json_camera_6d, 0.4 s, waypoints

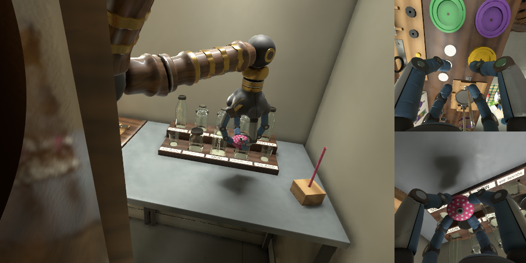R 148 24 726, -5 83 56, -15 -56 82, 53, tips 0 -36 179, 36 0 178, 0 36 179, -36 0 179. L -519 -77 763, -7 88 46, 65 40 -65, 59, tips 0 39 179, 40 0 179, 0 -39 179, -39 0 179. Base. Camera 493, 7 -88 -47
{"right": {"position": [0.148, 0.024, 0.726], "rotation": [-0.987, 0.042, -0.156, -0.152, -0.557, 0.817], "gripper": 0.053, "thumb": [0.000, -0.036, 0.179], "index": [0.036, 0.000, 0.178], "middle": [0.000, 0.036, 0.179], "ring": [-0.036, 0.000, 0.179]}, "left": {"position": [-0.519, -0.077, 0.763], "rotation": [0.754, -0.255, 0.606, 0.653, 0.395, -0.646], "gripper": 0.059, "thumb": [0.000, 0.039, 0.179], "index": [0.040, 0.000, 0.179], "middle": [0.000, -0.039, 0.179], "ring": [-0.039, 0.000, 0.179]}, "base": [0.000, 0.000, 0.000]}

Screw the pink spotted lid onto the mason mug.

{"right": {"position": [0.103, -0.041, 0.783], "rotation": [-0.902, 0.229, -0.367, -0.430, -0.559, 0.709], "gripper": 0.038, "thumb": [0.000, -0.031, 0.177], "index": [0.029, 0.000, 0.175], "middle": [0.000, 0.027, 0.175], "ring": [-0.027, 0.000, 0.175]}, "left": {"position": [-0.519, -0.077, 0.762], "rotation": [0.754, -0.255, 0.605, 0.653, 0.395, -0.646], "gripper": 0.059, "thumb": [0.000, 0.039, 0.179], "index": [0.040, 0.000, 0.179], "middle": [0.000, -0.040, 0.179], "ring": [-0.040, 0.000, 0.179]}, "base": [0.000, 0.000, 0.000]}
